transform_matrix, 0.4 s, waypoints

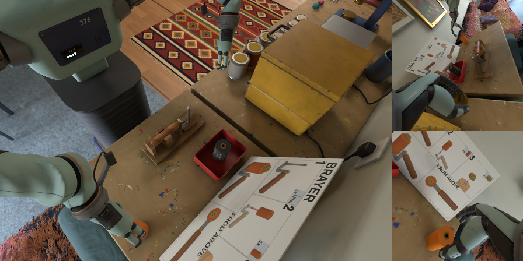R 616 -208 132, -1 0 -100, 100 3 -1, 67, tips 12 0 104, 18 79 106, 3 79 106. L 427 309 165, 0 0 -100, -71 70 0, 20, tips 13 -22 104, 18 -56 105, 3 -55 105. Base. Camera 735 -134 644, -32 36 -88, 70 71 4
right matrix: -0.034 0.999 -0.006 0.616 0.999 0.034 0.003 -0.208 0.003 -0.006 -1.000 0.132; gripper: 0.067; thumb: 0.012 0.000 0.104; index: 0.018 0.079 0.106; middle: 0.003 0.079 0.106
left matrix: -0.704 -0.710 -0.001 0.427 -0.710 0.704 0.000 0.309 0.001 0.001 -1.000 0.165; gripper: 0.020; thumb: 0.013 -0.022 0.104; index: 0.018 -0.056 0.105; middle: 0.003 -0.055 0.105
base: 0.000 0.000 0.000

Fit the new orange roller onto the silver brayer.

right matrix: -0.034 0.999 -0.006 0.619 0.999 0.034 0.003 -0.210 0.003 -0.005 -1.000 0.125
left matrix: -0.704 -0.710 -0.001 0.427 -0.710 0.704 -0.001 0.309 0.001 0.000 -1.000 0.165; gripper: 0.006; thumb: 0.014 -0.034 0.101; index: 0.018 -0.050 0.104; middle: 0.004 -0.049 0.102
